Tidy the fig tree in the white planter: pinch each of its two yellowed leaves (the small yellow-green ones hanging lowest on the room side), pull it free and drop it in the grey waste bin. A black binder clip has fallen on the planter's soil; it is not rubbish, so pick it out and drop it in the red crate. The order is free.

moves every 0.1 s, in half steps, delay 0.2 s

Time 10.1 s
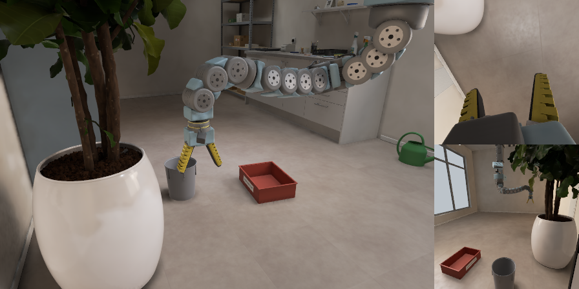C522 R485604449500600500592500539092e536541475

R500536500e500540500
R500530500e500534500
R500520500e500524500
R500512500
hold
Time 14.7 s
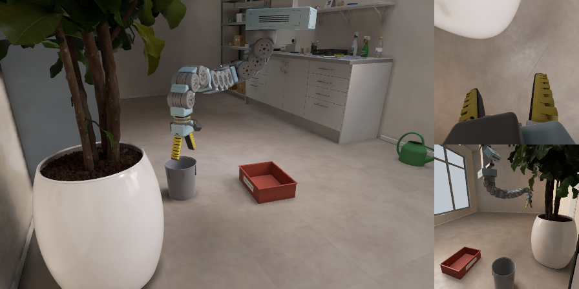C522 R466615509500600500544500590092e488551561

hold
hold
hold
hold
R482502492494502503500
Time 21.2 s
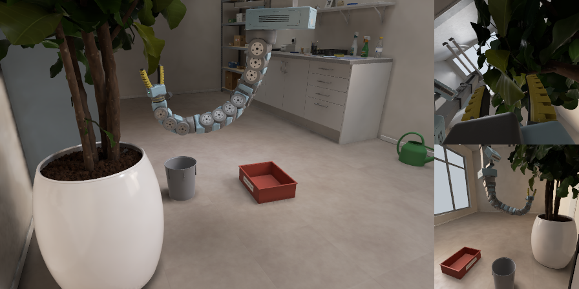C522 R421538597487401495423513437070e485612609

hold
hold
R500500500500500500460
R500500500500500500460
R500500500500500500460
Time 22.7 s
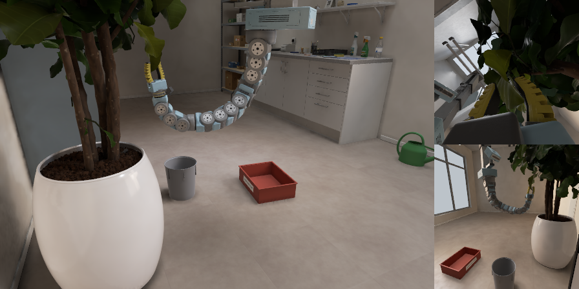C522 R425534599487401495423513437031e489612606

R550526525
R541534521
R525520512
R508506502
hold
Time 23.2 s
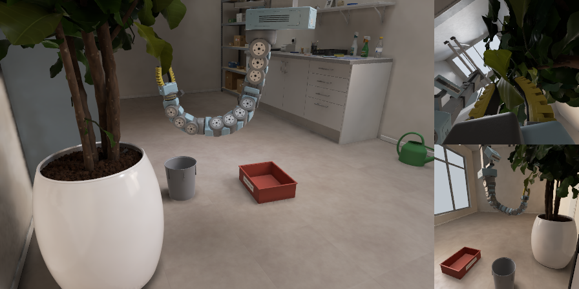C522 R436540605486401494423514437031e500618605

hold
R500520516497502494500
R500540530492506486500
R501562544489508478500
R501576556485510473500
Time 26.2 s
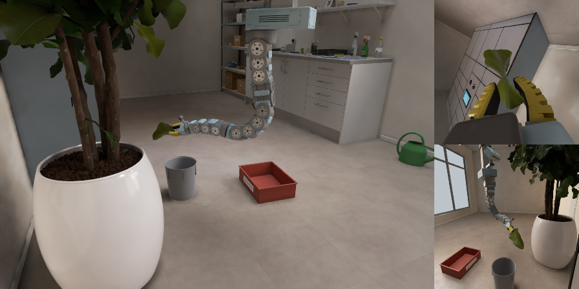C522 R427652691419533548480561423031e530636633

R507556557483502465500
R512556552481502464500
R516554550481502464500
R517550548480500466500e462486573
R518548546480500466500e464484574
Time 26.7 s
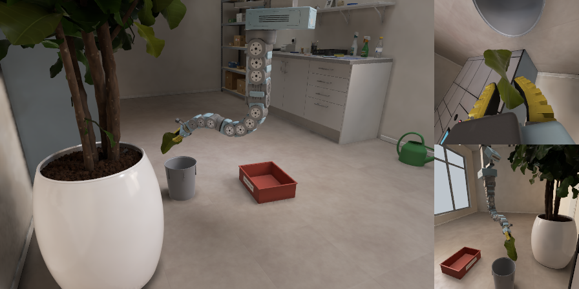C522 R429669706435565540498551414031e521634652

R522544547482500467500
R523542545482500467500
R523554540482500467500
R523564538482500470500
R518576526487500479500
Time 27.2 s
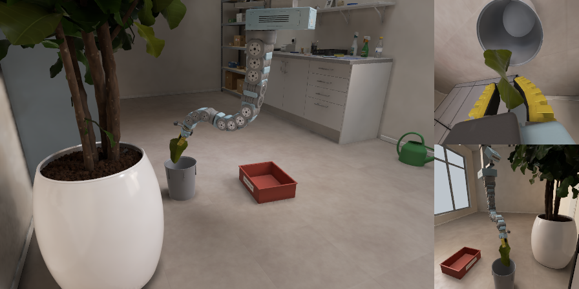C522 R435683718459587527511534407031e510630670

R511584513493500487500
R508580502
R503560499
R501532498
hold
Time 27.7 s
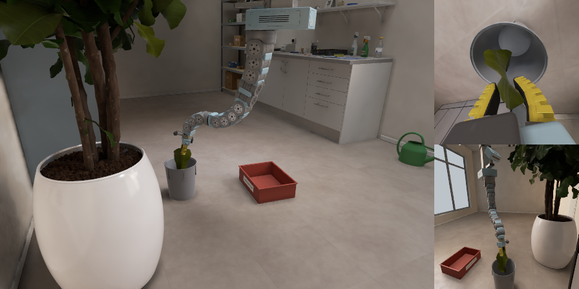C522 R438703722470593520515526405031e503631677

hold
hold
R500500500500500500540
R500500500500500500540
R500500500500500500540
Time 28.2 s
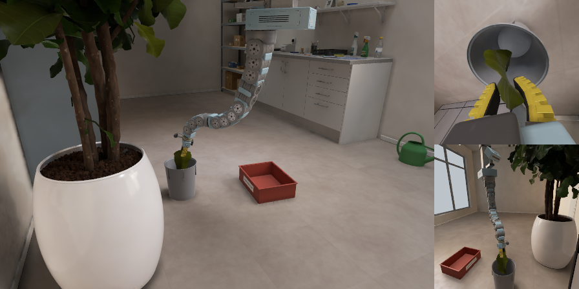C522 R438705722470593521515526405032e504631677

R500500500500500500528
hold
hold
hold
hold
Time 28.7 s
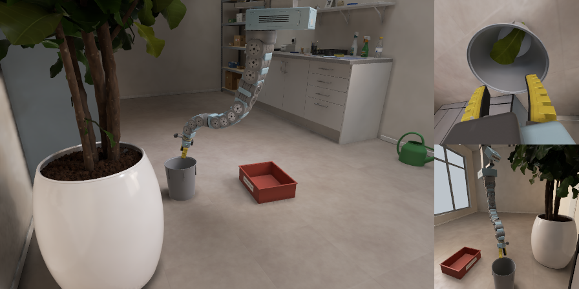C522 R438705722469593521515526405070e504631677

R494492490502500508522
R488482477505498516500
R482474463508494523500
R475464454510494528500
R470456447511494534500e551522446
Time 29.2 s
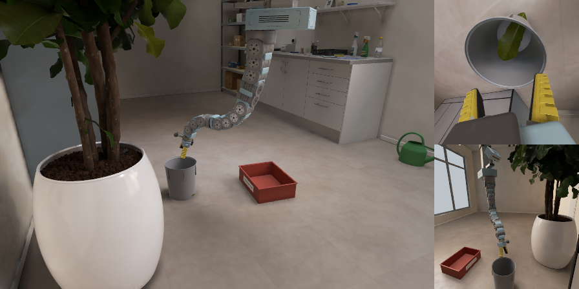C522 R435701718460588523514531406092e509634672

R470454442512492536500
R476450441512492536500
R476444441512494536500
R478440437514494537500
R480436434513494539500
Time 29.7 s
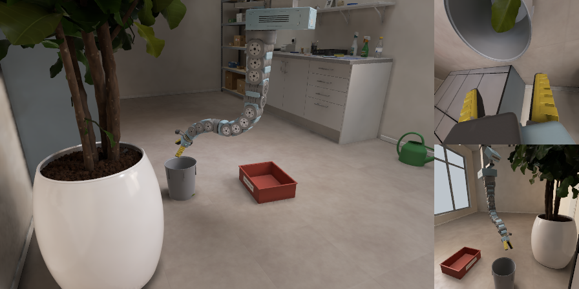C522 R429687702433569528507544411092e522639656

R483434431511494538500
R483428431511494538500
R483424431513494539500
R487424429512494536500
R491422426512494536500
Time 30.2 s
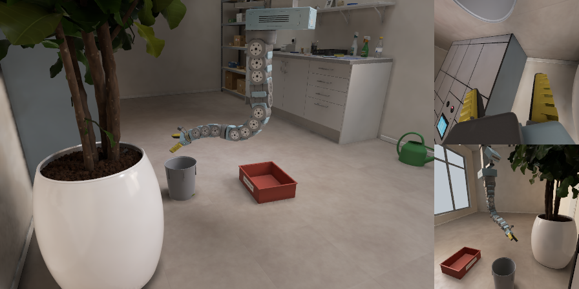C522 R424668684413539530495554416092e532640640

R492418424511492538500
R493416425511492538500
R497416427511494538500
R497416427509494537500
R497414427509492537500
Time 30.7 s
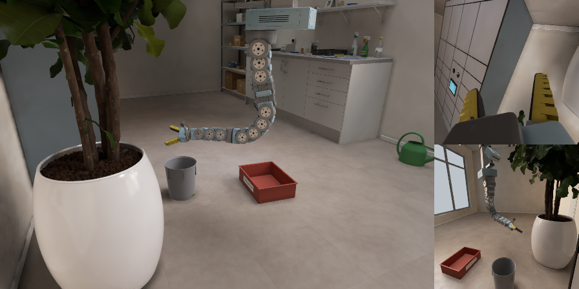C522 R423646664404506527481559421092e540640630

R499412428509492537500
R501412428509492537500e499500481
R502412426509492537500
R503412424509492537500
R506414428510492535500
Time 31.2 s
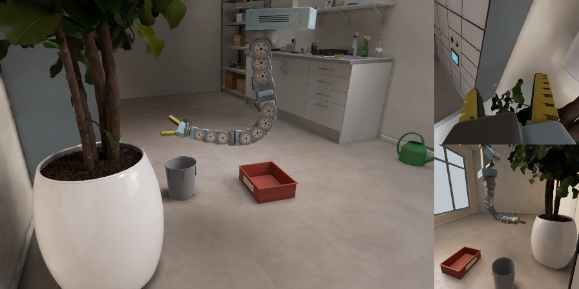C522 R423623644406473521467556424092e541640624

R506416428510492535500
R508418427508492534500
R509418425508492534500
R511416426508494534500
R510414428507494536500
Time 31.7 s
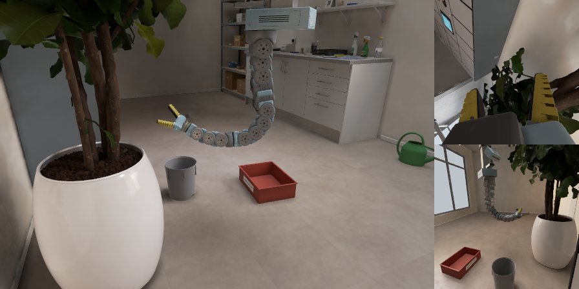C522 R426600625418444512455550426092e536639619

R511414426508494534500
R513414427508494534500
R516416426508492534500e451486477
R516420426508494534500
R517418427508494534500
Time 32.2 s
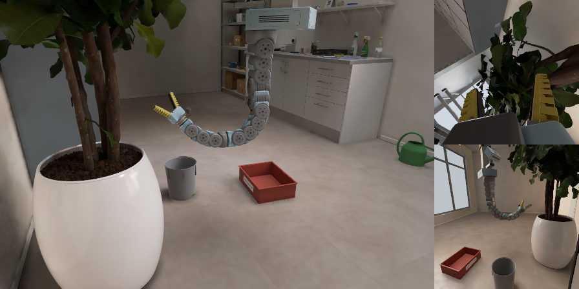C522 R430576605439421504445539427092e525636613

R516416426508494534500
R517418427508494534500
R518418426508494532500
R518416430506494531500
R516412438507496529500
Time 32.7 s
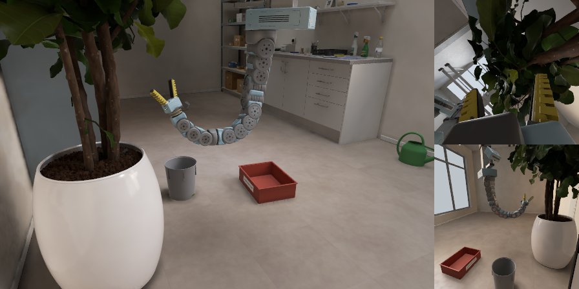C522 R435554585466406496438526426092e509630606

R505416455507498520500
R496416470505498512478
R491424483502498505500
R489430491
R491436495
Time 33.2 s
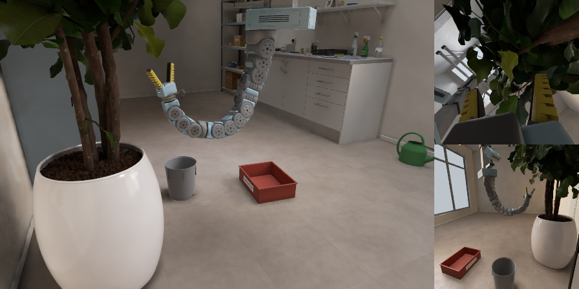C522 R435532574482402493436517425078e495619599

R489444496
R490454497
R493462496
R497478498
R498492499
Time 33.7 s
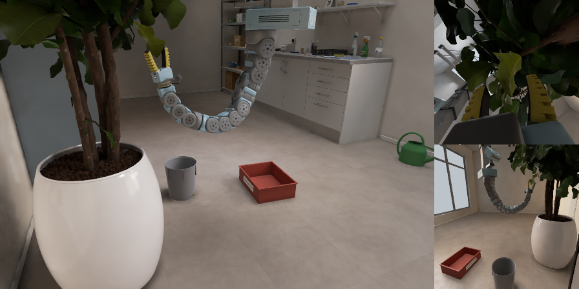C522 R433517573482402493436517425070e489611596

hold
hold
R502500501500500500460
R502500501500500500460
R500500500500500500460
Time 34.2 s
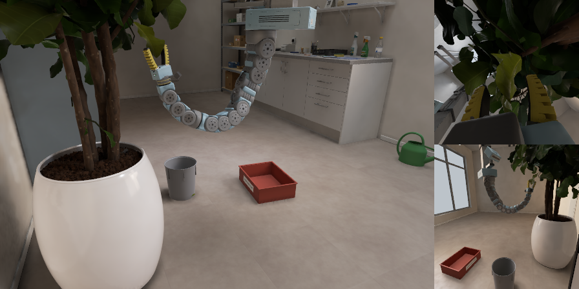C522 R433516573482402492436518425070e489611596

R500500500500500500460
R500498500500500500460
hold
hold
hold
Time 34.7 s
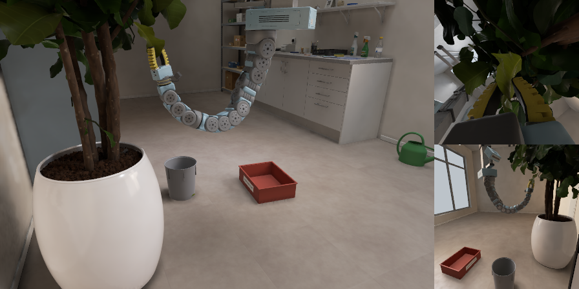C522 R433516573482402492436518425020e489611596

R502496501
R503488502
R510486503
R519492506
R525506509
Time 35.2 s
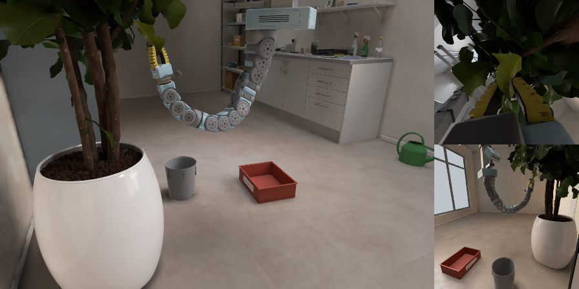C522 R434514573482402492436518425020e489610596

R520526509
R516548509
R516564509
R518566508
R523560508
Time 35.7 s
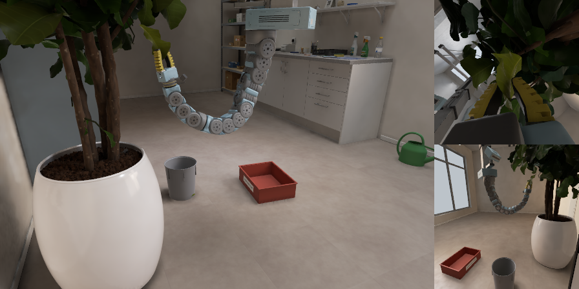C522 R439523576481402492436518425020e496617599

R517546507
R509522505
R502502501
hold
hold
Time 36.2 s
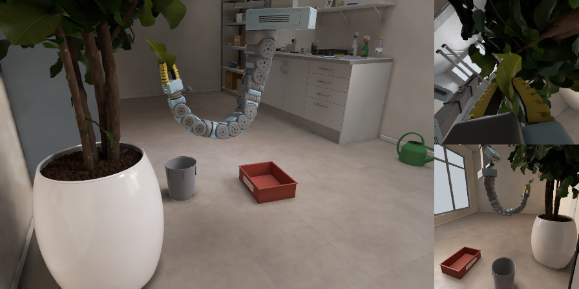C522 R443532577482402492436518425020e502622602

R494520510501502494500
R487542523501502487500e532520513
R482564536503502479500e544528520
R477580542503504474500e552534529
R471590548500504470500
